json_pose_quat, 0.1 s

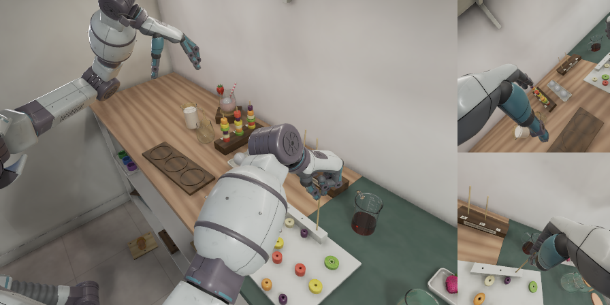R 931 -225 182, 9 1 -100, 100 0 9, 0, tips 21 47 153, 25 68 155, 9 54 86. L 689 273 398, 0 0 -100, -100 0 0, 119, tips 21 14 152, 30 -130 154, 6 -130 154. Base. Camera 584 -699 756, 19 78 -60, 94 -32 -11
{"right": {"position": [0.931, -0.225, 0.182], "rotation": [0.032, 0.707, 0.706, 0.035], "gripper": 0.000, "thumb": [0.021, 0.047, 0.153], "index": [0.025, 0.068, 0.155], "middle": [0.009, 0.054, 0.086]}, "left": {"position": [0.689, 0.273, 0.398], "rotation": [0.000, -0.707, 0.707, 0.000], "gripper": 0.119, "thumb": [0.021, 0.014, 0.152], "index": [0.030, -0.130, 0.154], "middle": [0.006, -0.130, 0.154]}, "base": [0.000, 0.000, 0.000]}

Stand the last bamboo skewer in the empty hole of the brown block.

{"right": {"position": [0.949, -0.206, 0.217], "thumb": [0.021, 0.050, 0.152], "index": [0.025, 0.065, 0.154], "middle": [0.009, 0.054, 0.085]}, "left": {"position": [0.689, 0.274, 0.398]}}
